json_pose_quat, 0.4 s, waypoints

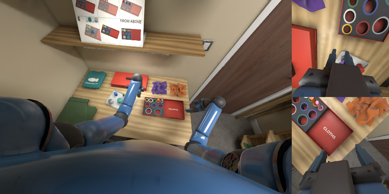R 479 -309 128, 25 35 -91, 82 -57 0, 94. L 559 135 87, 0 -1 -100, -100 0 0, 28. Base. Camera 97 9 856, 50 7 -86, 14 -99 0
{"right": {"position": [0.479, -0.309, 0.128], "rotation": [0.099, -0.865, -0.451, -0.194], "gripper": 0.094}, "left": {"position": [0.559, 0.135, 0.087], "rotation": [0.003, 0.707, -0.707, 0.002], "gripper": 0.028}, "base": [0.000, 0.000, 0.000]}

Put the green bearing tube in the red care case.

{"left": {"position": [0.567, 0.297, 0.072], "rotation": [0.001, 0.707, -0.707, 0.001]}}
